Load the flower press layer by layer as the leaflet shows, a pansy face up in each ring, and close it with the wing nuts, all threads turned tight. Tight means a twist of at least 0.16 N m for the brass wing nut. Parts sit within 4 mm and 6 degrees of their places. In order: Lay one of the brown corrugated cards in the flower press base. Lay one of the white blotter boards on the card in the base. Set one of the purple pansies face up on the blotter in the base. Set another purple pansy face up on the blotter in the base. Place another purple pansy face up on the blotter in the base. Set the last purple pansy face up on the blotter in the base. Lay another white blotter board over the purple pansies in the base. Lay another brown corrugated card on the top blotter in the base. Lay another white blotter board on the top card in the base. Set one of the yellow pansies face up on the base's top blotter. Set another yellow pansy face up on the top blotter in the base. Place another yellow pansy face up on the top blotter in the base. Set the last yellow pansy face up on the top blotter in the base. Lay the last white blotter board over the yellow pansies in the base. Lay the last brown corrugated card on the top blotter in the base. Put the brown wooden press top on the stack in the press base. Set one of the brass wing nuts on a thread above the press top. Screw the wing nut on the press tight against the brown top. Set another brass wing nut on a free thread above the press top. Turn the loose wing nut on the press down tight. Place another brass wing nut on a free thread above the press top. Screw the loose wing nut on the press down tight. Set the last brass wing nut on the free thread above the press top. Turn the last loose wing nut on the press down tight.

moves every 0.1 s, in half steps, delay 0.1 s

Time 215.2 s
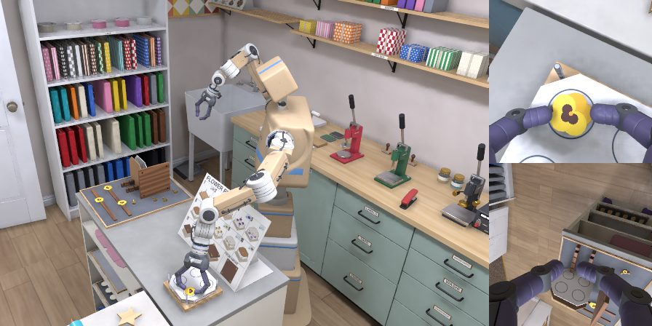C528 R453705765458590509566537434012t500485646i500514646e513632802 L464777530481588457408500540033t500526630i500476631e525688570

Lt500498499i500504499
Lt500499500i500501500
Lt500502500i500498500
Lt500505500i500496500
Lt500508501i500492500
Lt500506501
hold
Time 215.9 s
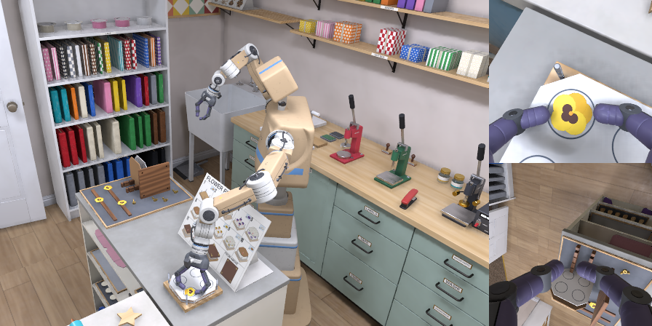C528 R453705765458590509566537434012t500485646i500514646e513632802 L464777530481588457408500540044t500531631i500471631e525688570

hold
hold
L504494501
L502488504
L497476509500502500500
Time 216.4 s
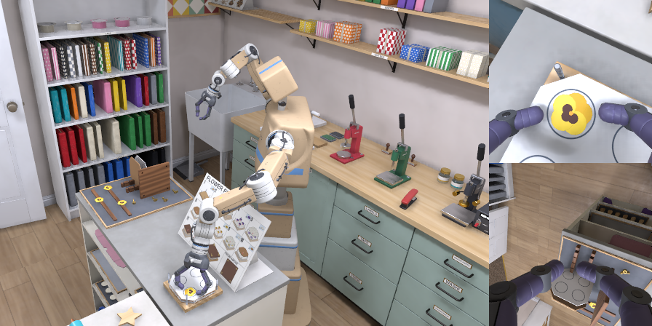C528 R453705765458590509566537434012t500485646i500514646e513632802 L464777530481588457408500540049t500533631i500468631e525688570

L491462521501508499500
L480448539504514496500
L466440559506522494500
L454436577506530494500
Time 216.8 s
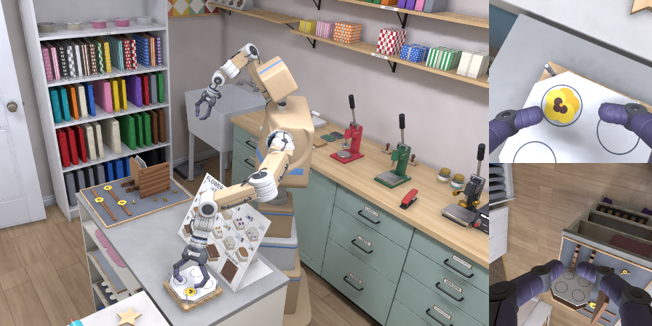C528 R453705765458590509566537434012t500485646i500514646e513632802 L461769535479589460412501547049t500533631i500468631e525686570

L447434590506536494500
L441432596507538493500
L441434599507538493500
L441434599506538494500
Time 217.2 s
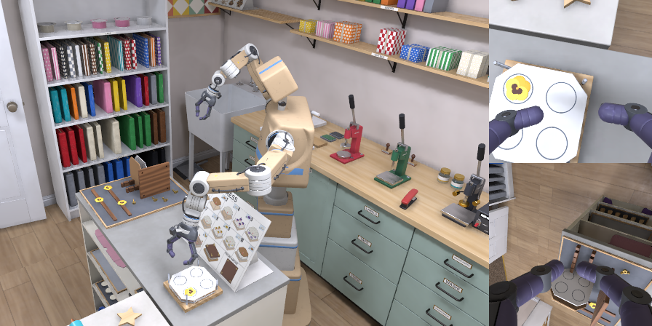C528 R453705765458590509566537434012t500485646i500514646e513632802 L449755554474592470427502568049t500533631i500468631e518680573

L443434597506538494500
L441434596506538497500e447454538
L447440590506536497500e453452541
L454444580504532498500e457452542
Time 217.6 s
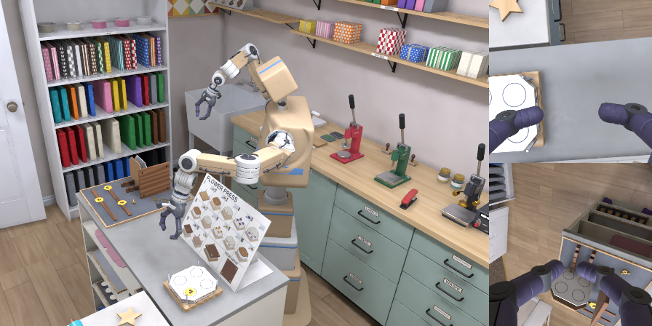C528 R453705765458590509566537434012t500485646i500514646e513631802 L438744572471593479446501584049t500533631i500468631e510674578

L464458560503524500500e467464535
L477470542503516500500
L491482521501510499500
L497490511
